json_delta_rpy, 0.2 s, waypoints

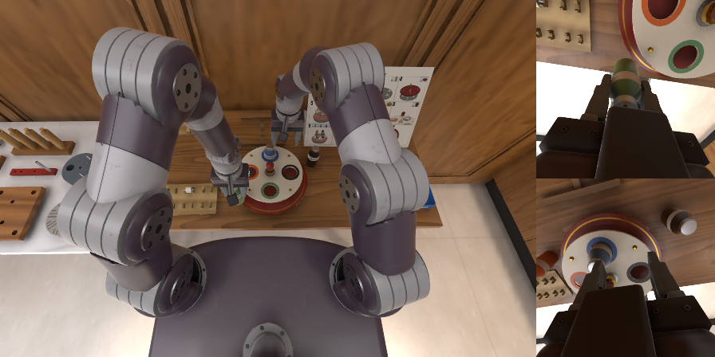R 503 -58 173, 1 0 -100, 0 -100 0, 62. L 321 97 167, -1 -1 -100, -1 -100 1, 41. Base. Head 0 62. Camera 7 0 840, 47 0 -88, 0 -100 0

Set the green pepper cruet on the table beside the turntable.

{"right": {"position": {"x": -6.4, "y": 43.5, "z": -0.7}, "rotation": {"roll": 0.4, "pitch": 0.0, "yaw": 0.1}}, "left": {"position": {"x": -12.7, "y": 33.3, "z": -31.2}, "rotation": {"roll": 0.5, "pitch": 0.0, "yaw": 0.1}, "grip": 0.38}, "base": {"forward": -0.1, "left": -0.1, "turn_left": 0.0}}
